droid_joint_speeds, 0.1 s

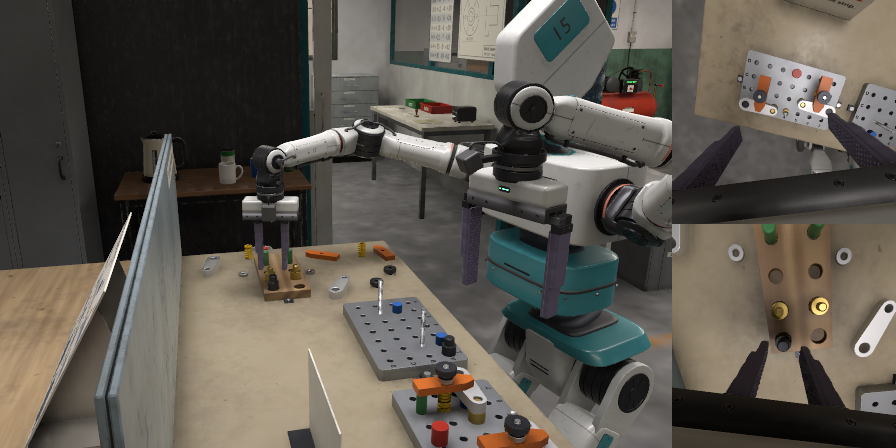R joints 108 37 -116 57 -70 86 -45, 593 -346 937, 0 0 -100, -88 48 0, 46. L joints 134 44 -118 69 -63 105 -149, 499 360 1127, 0 0 -100, 17 -99 0, 128. Torso joints 318. Base. Camera 1066 964 1476, -42 -86 -30, -90 44 0

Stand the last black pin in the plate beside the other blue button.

[-0.16, 0.02, -0.01, 0.05, -0.05, -0.17, 0.04, 0.64, 0.01, 0.02, 0.00, 0.02, 0.00, 0.00, 0.00, 0.00, 0.000, 0.000, 0.000, 0.00]
